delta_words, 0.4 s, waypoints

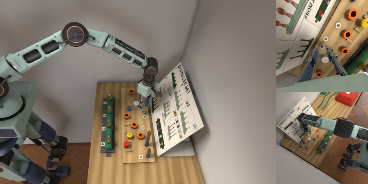R 102 847 707, -1 100 0, -65 -1 -76, 33. Base. Camera 912, 6 72 69, 100 -8 0

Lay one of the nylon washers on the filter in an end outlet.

R left 1 down 38 near 1 tipaway 0 B500500500
